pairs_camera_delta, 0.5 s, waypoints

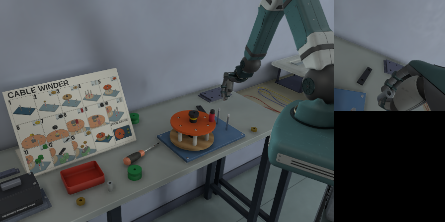R 266 -69 1454, -16 85 50, -13 -52 85, 9, tips 15 34 124, 24 59 125, 6 57 125. Base. Camera 787, 3 -87 -49

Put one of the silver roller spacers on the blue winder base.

position x=-29 y=+30 z=-31 rotation rx=+0.2 ry=-4.1 rz=-2.2 grip=-9 thumb thumb_x=+2 thumb_y=+16 thumb_z=-6 index index_x=-2 index_y=-9 index_z=-3 middle middle_x=+0 middle_y=-8 middle_z=-4 | base forward=+0 left=+0 turn_left=+0.0
